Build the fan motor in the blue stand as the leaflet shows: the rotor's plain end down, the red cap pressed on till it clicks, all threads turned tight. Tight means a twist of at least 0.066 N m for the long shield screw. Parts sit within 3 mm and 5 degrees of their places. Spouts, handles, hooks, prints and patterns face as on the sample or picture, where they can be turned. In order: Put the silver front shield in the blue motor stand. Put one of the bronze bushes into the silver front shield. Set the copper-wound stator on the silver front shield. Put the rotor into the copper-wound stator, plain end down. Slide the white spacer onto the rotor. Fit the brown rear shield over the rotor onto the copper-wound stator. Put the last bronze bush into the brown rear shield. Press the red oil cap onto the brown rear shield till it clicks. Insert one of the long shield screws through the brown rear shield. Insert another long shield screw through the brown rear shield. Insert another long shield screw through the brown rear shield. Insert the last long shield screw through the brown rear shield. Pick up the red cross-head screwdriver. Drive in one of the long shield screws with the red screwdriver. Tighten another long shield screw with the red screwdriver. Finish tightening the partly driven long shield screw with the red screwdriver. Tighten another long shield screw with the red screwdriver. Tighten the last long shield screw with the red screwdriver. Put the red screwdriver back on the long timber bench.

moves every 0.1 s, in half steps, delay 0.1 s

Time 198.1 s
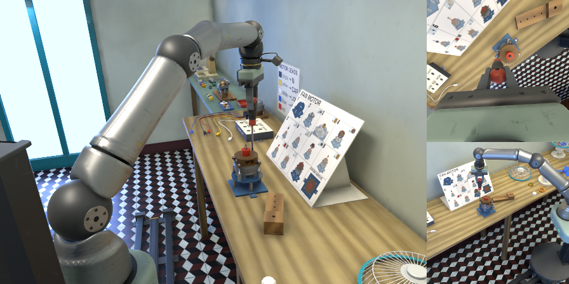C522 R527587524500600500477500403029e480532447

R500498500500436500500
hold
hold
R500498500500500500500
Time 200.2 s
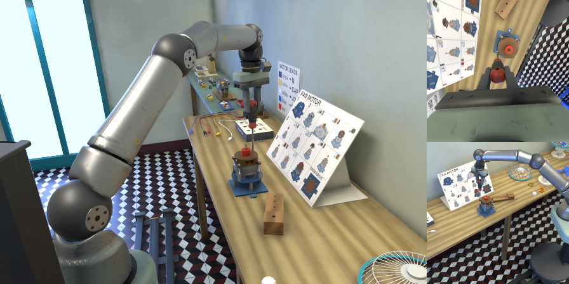C522 R527589523500600499405500469029e475531449

R497502503502608501500
R499502504500608500500
R499502504502610501500
R499502504502610499500
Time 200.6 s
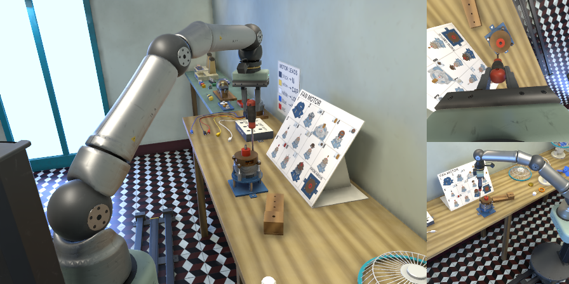C522 R526589524500600499413500549029e473531452

R501502504501610498500
R503502505501610498500
R503502503501610498500
R503504503501610498500
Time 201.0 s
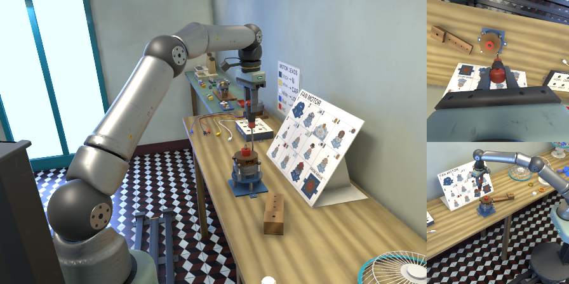C522 R526589524499600500478500598029e470532454

R505504503501608498500
R504504501499610498500
R504504501499610498500
R504504499499610498500
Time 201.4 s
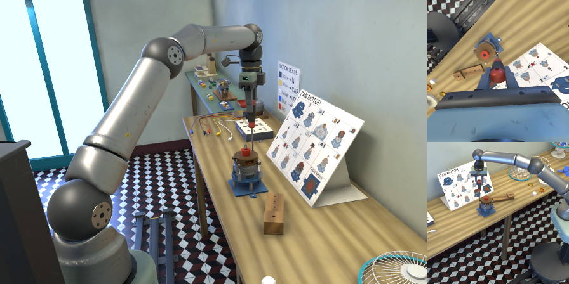C522 R527589525499600500558500582029e468533457

R505504497498610499500
R503502497498600499500
R501498498498548499500
R501492498498486499500
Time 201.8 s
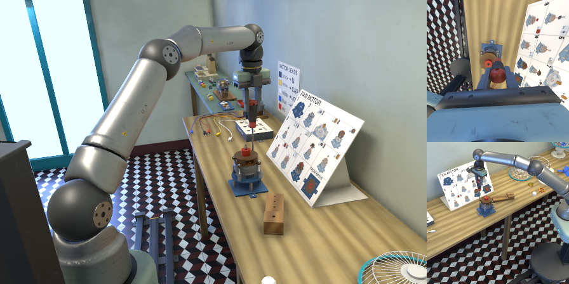C522 R527589525500600501595500531029e466534458

R501490498498436499500
R500494500498404499500
R498498499500392500500
R498498499502390501500
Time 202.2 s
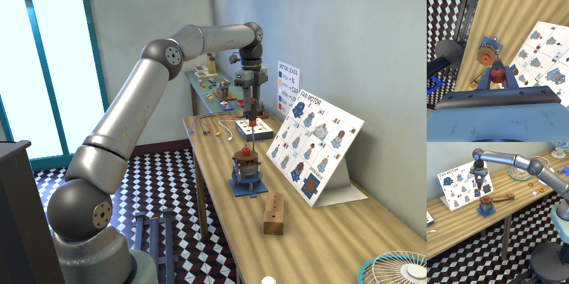C522 R527588525500600499558500582029e468533457

R498498499502390501500
R500498500500392500500
R499498498500392500500
R499498498500390500500
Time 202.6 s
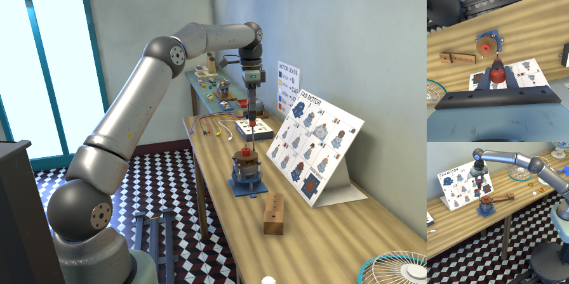C522 R527588525500600500479500598029e470532454

R499498498500390500500
R500500500500390500500
R501498498500390500500
R501498498500392500500
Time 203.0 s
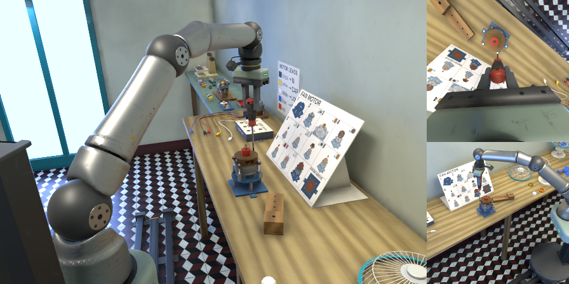C522 R527587524500600500413500549029e473531452

R501498498500392500500
R500500500500390500500
R500498500500390500500
R502498499500390500500
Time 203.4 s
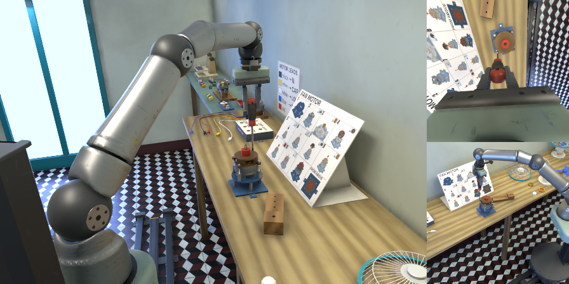C522 R527587524500600500405500469029e476531450

R502498499500390500500
R502500501500390500500
R500500500500390500500
R500498500502392501500
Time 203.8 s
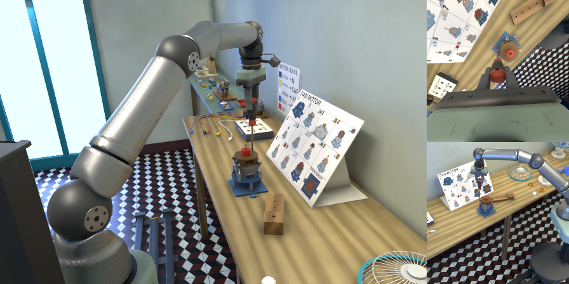C522 R527587524500600500460500409029e479532448

R502498501502392501500
R502498501500398500500
R500500500500436500500
R500498500500478500500
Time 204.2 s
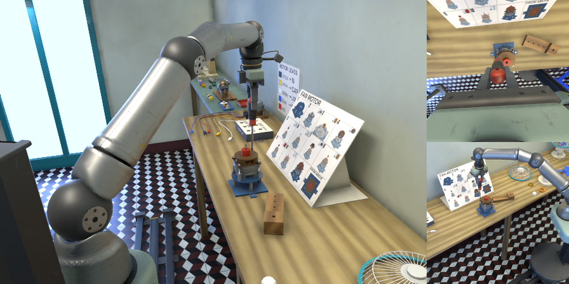C522 R527587524500600500526500404029e481532446

hold
R499500502500500500500
hold
R502504501
R504508499
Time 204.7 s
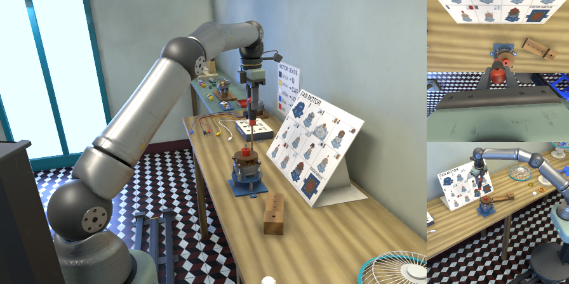C522 R527587524500600500528500404029e481533447

R504512499500502500500
R500514500500510500500
R498510499500546500500
R499504498500582500500
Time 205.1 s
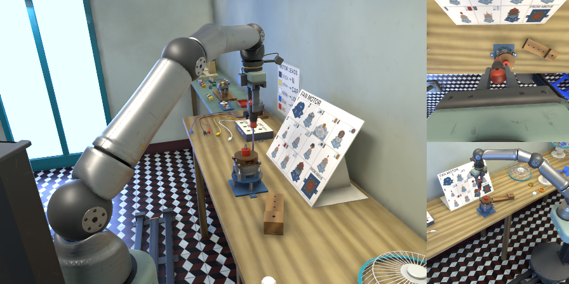C522 R528589524500600500520500402029e481532447

R498504499499598502500
R498506499499602502500
R496506501500602500500
R496506501500602500500
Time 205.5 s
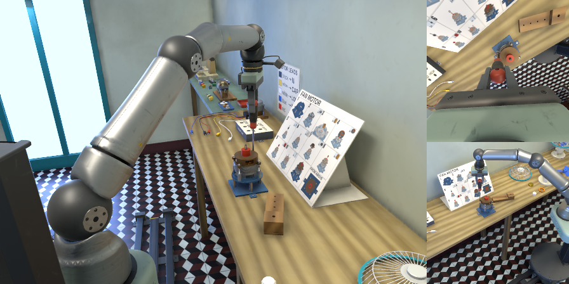C522 R528589523500600500450500414029e478531448

R496506501500602500500
R498506501500602500500
R497506503500602500500
R497506503502602501500
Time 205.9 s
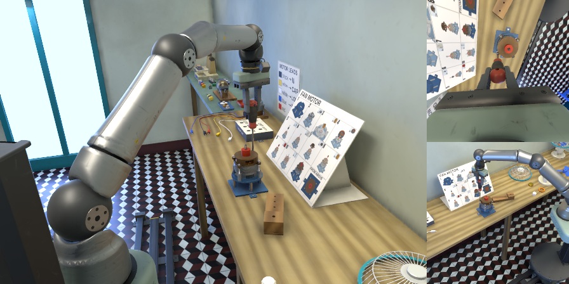C522 R527589523500600499404500473029e475531450

R497506503502602499500
R497506503501604498500
R498506506500604500500
R501506504502602501500
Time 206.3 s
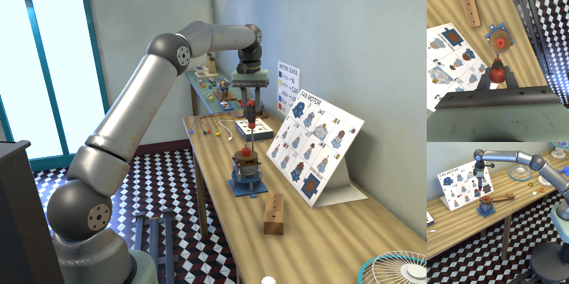C522 R526589524500600499412500548029e472531452

R501506504501602498500
R500506506501600498500
R501506504501588498500
R501506502501574498500
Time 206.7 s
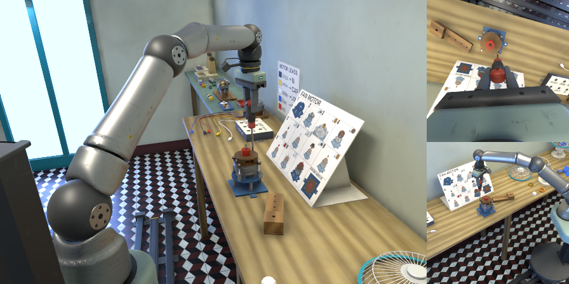C522 R526589524500600499468500595029e470532454

R501506502501566498500
R503506503500560500500
R503506503500538500500
R501506502501516498500
